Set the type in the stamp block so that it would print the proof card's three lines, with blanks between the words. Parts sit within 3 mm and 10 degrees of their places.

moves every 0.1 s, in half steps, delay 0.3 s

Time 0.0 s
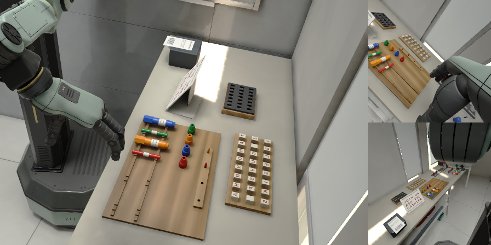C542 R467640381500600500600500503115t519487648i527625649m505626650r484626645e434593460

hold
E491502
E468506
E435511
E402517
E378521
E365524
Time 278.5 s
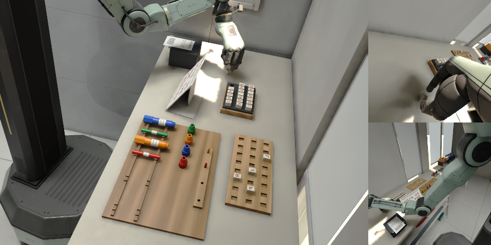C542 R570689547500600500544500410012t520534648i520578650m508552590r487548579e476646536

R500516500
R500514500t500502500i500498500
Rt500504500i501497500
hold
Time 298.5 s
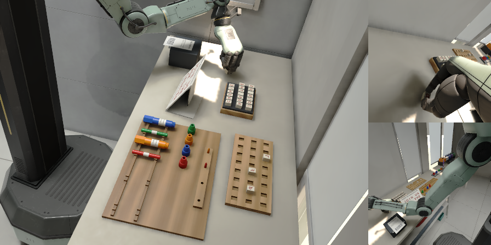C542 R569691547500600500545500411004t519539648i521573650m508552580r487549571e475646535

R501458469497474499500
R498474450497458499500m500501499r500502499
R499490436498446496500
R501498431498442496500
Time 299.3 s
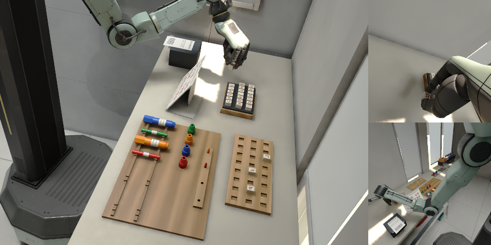C542 R570679531502600499581497441005t519539648i521573650m508554576r487552567e464655522

R500512471499476498500
R501510488499490498500
hold
hold
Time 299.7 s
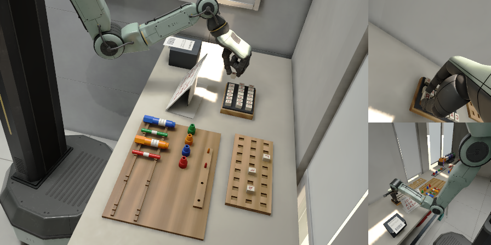C542 R570680520505600499595495470005t519539648i521573650m508554576r487552567e459658515

R497500499500500500500
R499500498
R500502500
R500512500
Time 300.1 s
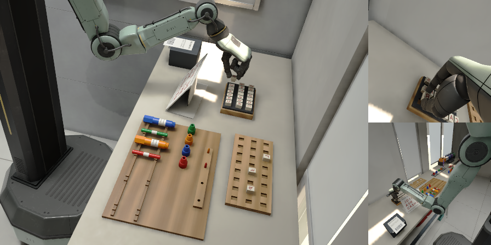C542 R570682518505600499597494474005t519539648i521573650m508554576r487552567e457658514

R497522499
R497522499
R500518500
R500514500
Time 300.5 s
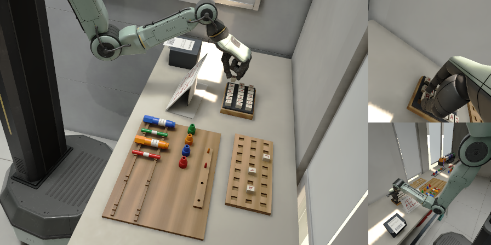C542 R570683518505600499597494475005t519539648i521573650m508554576r487552567e457658514

R500512500
hold
hold
hold
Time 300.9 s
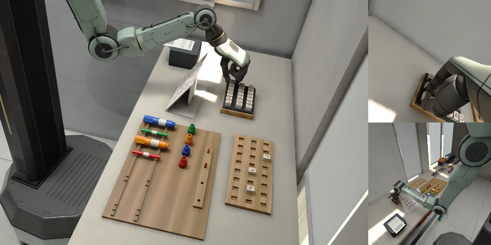C542 R570687518506600499597494475005t519539648i521573650m508554576r487552567e455659514

R498508501
R498512501
R500512500
R500510500t502509498i502490497
R497508499t501503499i501497499
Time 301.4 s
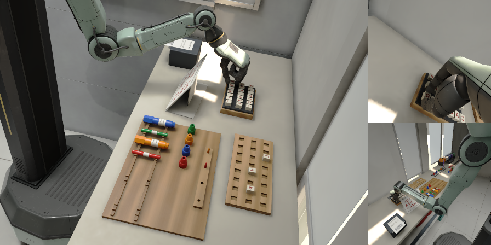C542 R570687518506600499597494475005t519540648i521573650m508554576r487552567e455659514

R497504499t500499500i500501500
R498502501
R498502501t500499500i500501500
R496500502t500499500i500501500
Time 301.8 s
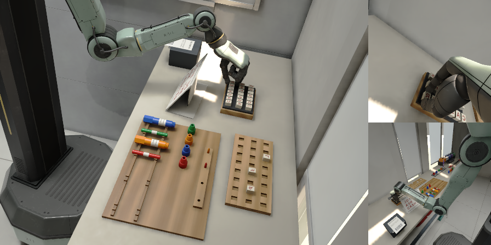C542 R570688518506600499596494474006t520539648i522573650m508554576r487552567e455659514

R496496500t500497500i499503500
R498480501t500498500
R504468498t500501501i500499500m500498514r500496513
R518474491498498496500t500501500i500498499
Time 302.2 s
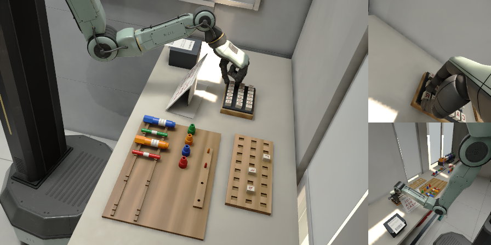C542 R570688518506600499597494474008t519538648i521576650m508554576r487552567e455659514

R529494486496496491500t501504499i501493498m499499510r500498509
R522514490t500502500i500498500m499501503r500500503
R507524497500500500500t500500501i500501500
R502518499503500512500t500504499i500498499m500500499r500500499
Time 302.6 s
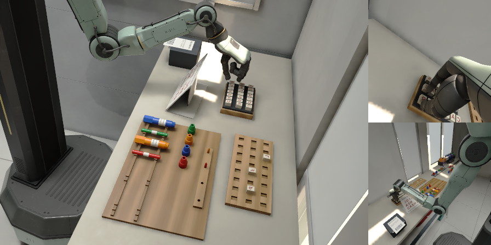C542 R571683518507600498597493475008t519537649i521576650m508552586r487548577e457659514

R504514498506500522500t501509498i501491498m500500496r500500496
R506496499504500518500t501509497i502489497
R503480496501500506500m500500496r500500496
R491480482497500488500t500505499i500495499m500500496r500500497
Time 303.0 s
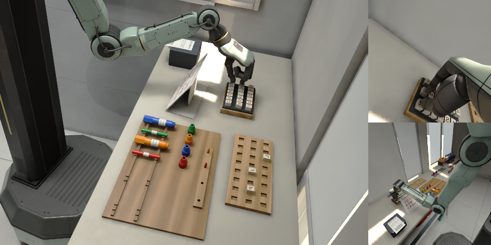C542 R574685516506600498597494476002t520542648i521574649m508553589r487548580e459658513

R483496468495500476500t500500501i500500501r500500497
R487516477496500482500t499491503i498509503m500500506r500500505
R498528490498500496500t499492502i499507502m500500503r500500506
R506522499503500512500m500500503
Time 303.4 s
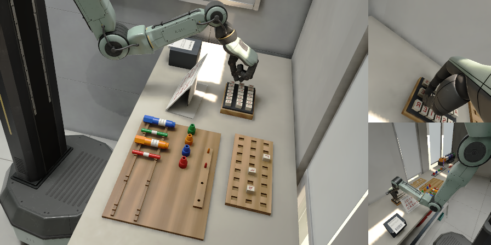C542 R573683514504600499597496476000t520549646i522565648m508553583r487548574e458658512

R506512499507500523500t500496501m500500503
R504496498504500518500t500495502m500500503
R498480496501500506500t500495502
R493482481497500488500t500499501i499501501
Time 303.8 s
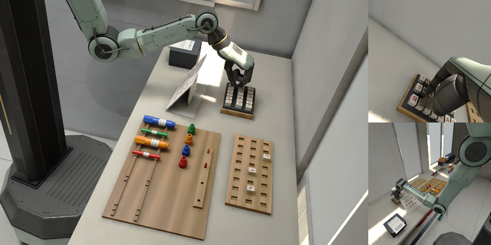C542 R573685512506600499597494476000t519544647i521571650m508553587r487548579e458658512

R487496468493500477500t500501499
R489516476496500482500t500501499
R496528491498500496500
R504522498502500513500
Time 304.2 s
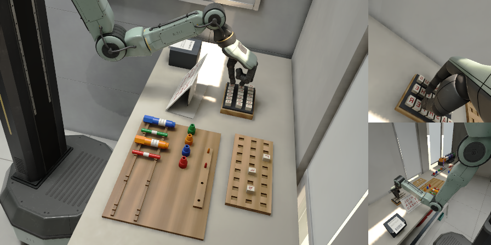C542 R573683510502600500597498476004t519539649i521572650m508552589r487548579e461657511

R506514499505500524500
R506496499504500518500t500498501
R499482498i500501500
R491482482497500488500
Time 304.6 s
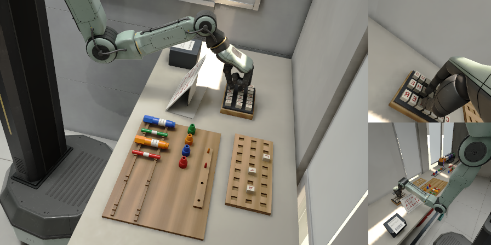C542 R572685507504600499597496476001t519542648i521572651m508553589r487548579e460657510

R487496468493500477500
R489518476496500482500
R496528491500500496500
R504522498504500514500
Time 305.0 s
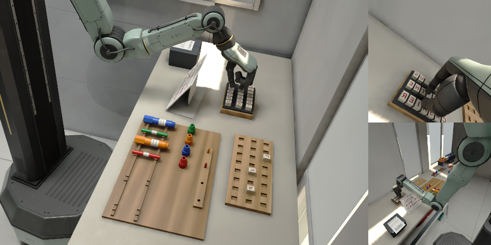C542 R572683505502600499597498476003t519540649i521572650m508553590r487548579e460658510

R506514499505500524500
R506496499504500518500
R500480496501500506500t501497501
R491482482497500488500t500499500
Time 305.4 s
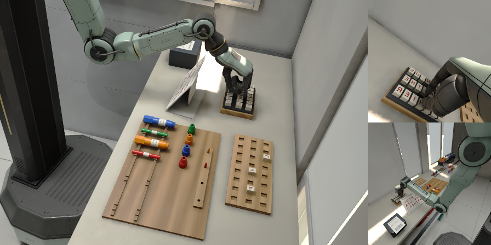C542 R571685502506600499597494477001t519542648i521572650m508553590r487548579e456659509

R485498469493500477500
R489518476496500482500
R498526490498500496500
R504520500502500513500
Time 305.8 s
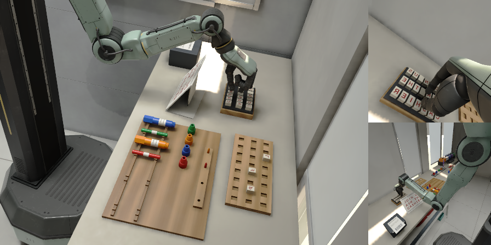C542 R570683499505600499597495477003t520540649i521571650m508553590r487548579e455659508

R506514499505500524500
R506496499505500520500
R501480497501500506500
R491482482497500488500
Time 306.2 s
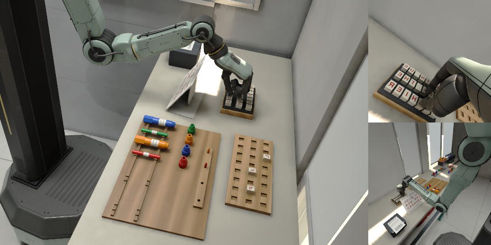C542 R570685497507600498597493477002t519541648i521571650m508553590r487548579e455659508

R485498469495500476500
R489516476496500482500
R496528491498500496500
R505522497503502512500
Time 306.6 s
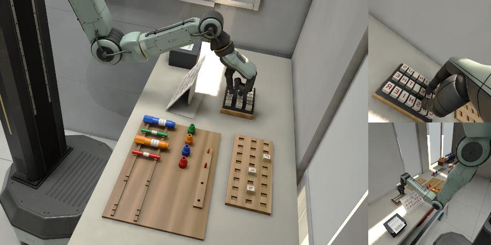C542 R569683494505600499597495477003t519540648i521571650m508553590r487548579e455659506

R506512499505502524500
R506496499504500518500
R501480497
R491482482497500488500
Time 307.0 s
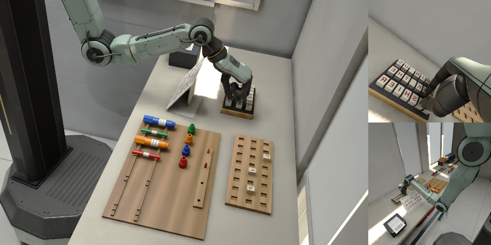C542 R569685492507600499597493476001t519541648i521571650m508553590r487548579e455659506

R485498469493500477500
R489518476496500482500
R498526490498500496500
R505522497504500514500
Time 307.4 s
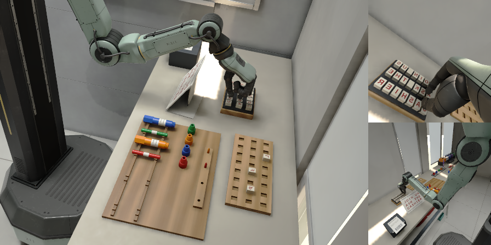C542 R569683490502600499597498476003t519540648i521571650m508553590r487548579e458658505

R506512499505500524500
R504496500504500518500
R501480502
R500478500i499502500
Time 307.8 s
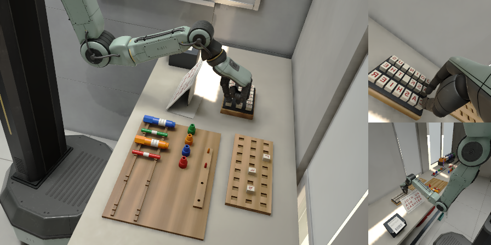C542 R568685487506600499597494476001t519541648i521571650m508553590r487548579e455659505

R498488501i500501500
hold
hold
hold
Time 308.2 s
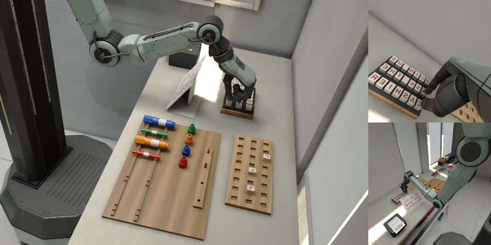C542 R568682487498600501597502476003t519540648i521572650m508553590r487548579e460657504

hold
R498482501t500496500i499504500
R495466498t500493500i499507500
R479462488t500490500i498510500
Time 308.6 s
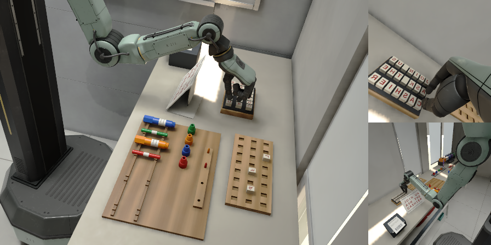C542 R568682487498600501597502476003t519540648i521572650m508553590r487548579e460657504

R461466479499500498500t501490500i499510500
R457474478t500493500
R464484484t500496500
R482494491500500500500
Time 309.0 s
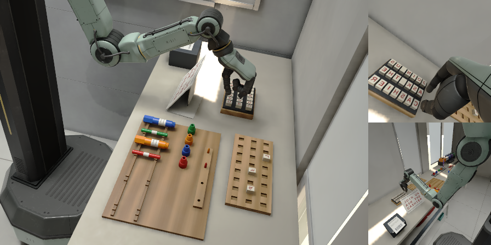C542 R566676486499600501597501476013t519534648i520578650m508553590r487548579e461657503

hold
hold
hold
hold
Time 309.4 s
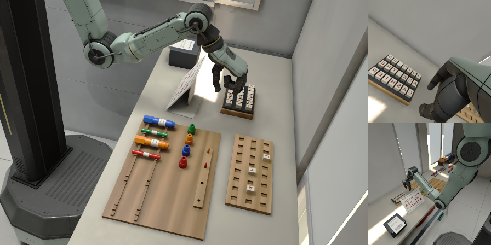C542 R559672482500600500597500476023t519527648i520585650m508553590r487548579e456659502

hold
hold
hold
hold
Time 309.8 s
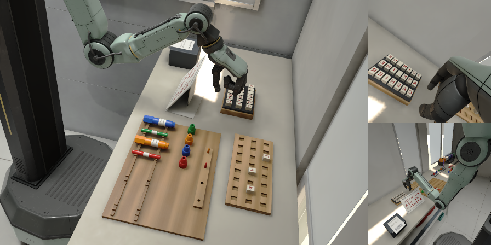C542 R559672482500600500597500476023t519527648i520585650m508553590r487548579e456658502

hold
hold
hold
hold
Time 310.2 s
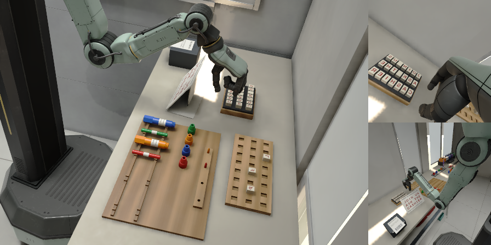C542 R559672482500600500597500476023t519527648i520585650m508553590r487548579e456658502

hold
hold
hold
hold
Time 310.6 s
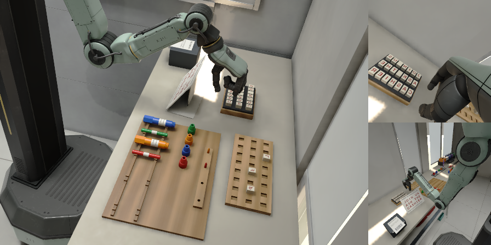C542 R559672482500600500597500476023t519527648i520585650m508553590r487548579e456658502

done
